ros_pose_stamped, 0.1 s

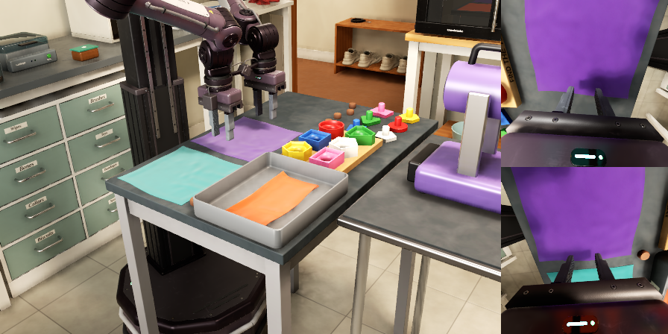R 263 -1 46, 0 0 -100, 98 20 0, 40. L 227 170 46, 0 0 -100, -98 -21 0, 40. Base. Camera 1307 -673 570, -72 52 -45, 60 80 -5
right_pose: {position: {x: 0.2627, y: -0.0006, z: 0.0463}, orientation: {x: -0.632, y: -0.775, z: -0.001, w: 0.001}}
right_gripper: {position: 0.0399}
left_pose: {position: {x: 0.2271, y: 0.1702, z: 0.0465}, orientation: {x: -0.777, y: 0.630, z: 0.000, w: 0.001}}
left_gripper: {position: 0.0396}
base: {forward: 0.0000, left: 0.0000, turn_left: 0.000}

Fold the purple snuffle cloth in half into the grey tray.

right_pose: {position: {x: 0.2632, y: -0.0022, z: 0.0458}, orientation: {x: -0.632, y: -0.775, z: -0.001, w: 0.001}}
left_pose: {position: {x: 0.2268, y: 0.1692, z: 0.0469}, orientation: {x: -0.777, y: 0.630, z: 0.000, w: 0.001}}
